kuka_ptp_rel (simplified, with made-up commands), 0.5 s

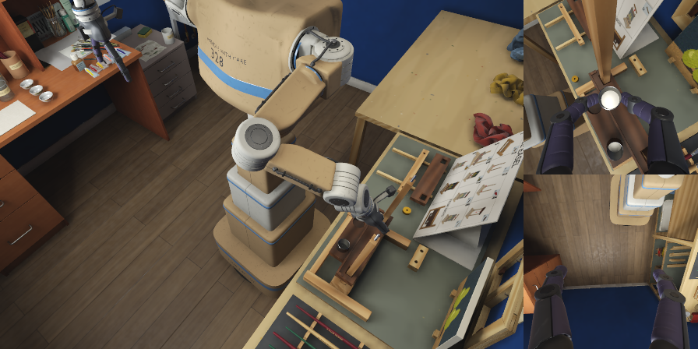R joints 146 27 -114 104 -83 48 70, 338 -232 541, 0 0 -100, 0 100 0, 126, tips 0 -74 146, 0 74 147. L joints 87 -1 114 120 49 8 41, 92 524 235, -50 15 -85, 37 93 -5, 28, tips 0 21 146, 0 -23 146. Torso joints 646. Base. Camera 643 673 1100, -41 -46 -79, -68 73 -6

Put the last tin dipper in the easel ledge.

R: PTP_REL {A1 -0.03, A2 0.05, A3 0.02, A4 0.08, A5 0.03, A6 -0.04, A7 0.06}
L: PTP_REL {A1 -4.57, A2 -3.00, A3 7.04, A4 -4.05, A5 -0.69, A6 -0.28, A7 13.45}
L: GRIP(13.3)
